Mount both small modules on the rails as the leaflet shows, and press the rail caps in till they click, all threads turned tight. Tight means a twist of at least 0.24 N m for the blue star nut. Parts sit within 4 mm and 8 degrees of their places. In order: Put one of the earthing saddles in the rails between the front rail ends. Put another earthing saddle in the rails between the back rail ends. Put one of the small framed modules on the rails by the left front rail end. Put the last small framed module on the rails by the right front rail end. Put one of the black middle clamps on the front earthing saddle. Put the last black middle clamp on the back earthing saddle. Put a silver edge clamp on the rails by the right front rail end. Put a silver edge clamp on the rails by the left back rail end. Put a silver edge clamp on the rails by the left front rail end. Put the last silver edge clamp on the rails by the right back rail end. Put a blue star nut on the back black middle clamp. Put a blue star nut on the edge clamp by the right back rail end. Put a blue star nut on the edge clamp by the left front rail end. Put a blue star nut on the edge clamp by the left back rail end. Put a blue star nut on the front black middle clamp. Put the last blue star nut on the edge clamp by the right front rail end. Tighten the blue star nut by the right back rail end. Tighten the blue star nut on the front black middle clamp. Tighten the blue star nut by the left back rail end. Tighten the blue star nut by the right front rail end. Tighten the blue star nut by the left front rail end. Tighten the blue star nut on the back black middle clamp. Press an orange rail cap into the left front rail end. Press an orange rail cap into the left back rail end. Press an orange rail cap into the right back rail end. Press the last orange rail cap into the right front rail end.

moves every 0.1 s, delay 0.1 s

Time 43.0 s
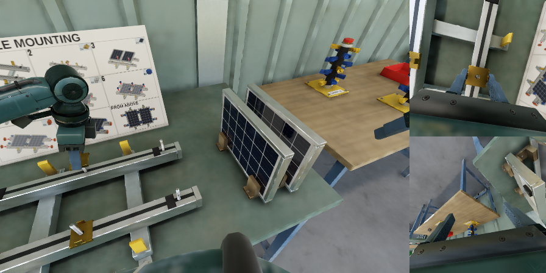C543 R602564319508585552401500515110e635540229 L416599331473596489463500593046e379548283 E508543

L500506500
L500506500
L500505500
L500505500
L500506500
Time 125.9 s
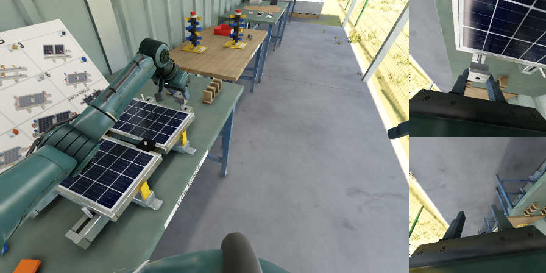C543 R602563319507585552401500513060e635545231 L479591401521585548408500540040e433570313 E508543

L501505502
L500504500
L500505500
L499507500
L499510500
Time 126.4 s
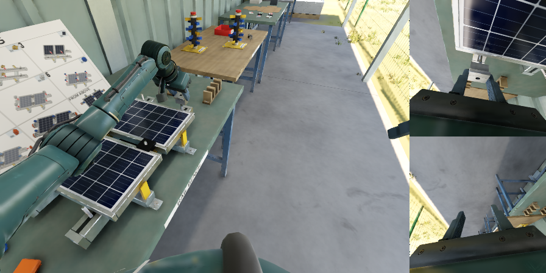C543 R602563319507585552401500513060e635545232 L479592402520585548408500539040e434570313 E508543

L500501501500500500500
hold
L500501500
hold
hold
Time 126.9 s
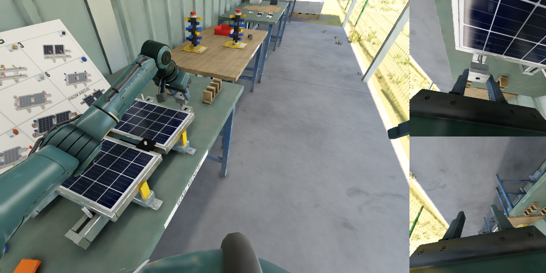C543 R602563319507585552401500513060e635545231 L479592402520585548408500539040e434570313 E508543

hold
L497503500499500500500
L496505500
L496505499
L500504497
L502500498
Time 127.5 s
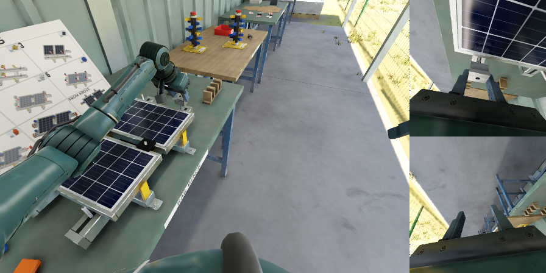C543 R602563319507585552401500513060e635545231 L479593402521586547408501539040e434571313 E508543

L504499499
L505499500
L504498502
L503498504
L502499504
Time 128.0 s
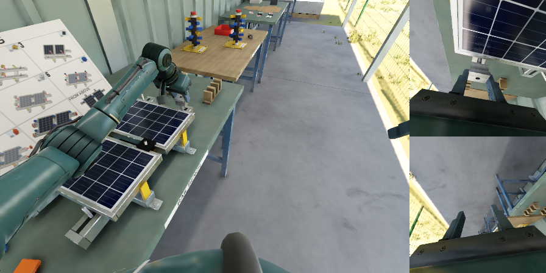C543 R602563319507585552401500513060e635545231 L479594402520586548408500539040e435570313 E508543

L500499504
L498499504
L497499503
L497498501
L499498499
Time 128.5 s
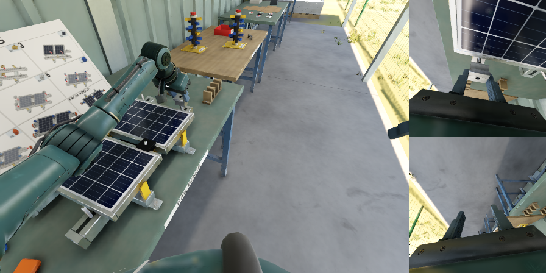C543 R602563319507585552401500513060e635545231 L479594402520586547408501539040e435570313 E508543

L500499497
L501499499
L502499502
L502499502
hold
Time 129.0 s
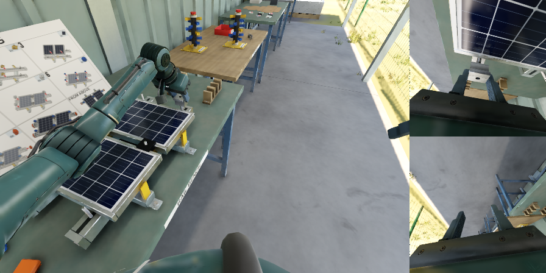C543 R602563319507585552401500513060e635545231 L479593402520586548408500539040e434570313 E508543

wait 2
L501502500
L501504501
L500506501
L500506501
L500507501
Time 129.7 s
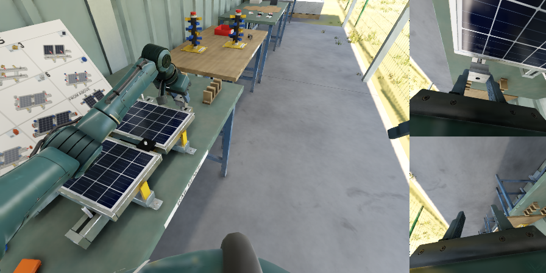C543 R602563319507585552401500513060e635545231 L479595402520586547408500539040e435571313 E508543

L500506501
L500506501
L500506501
L500506501
L501506501
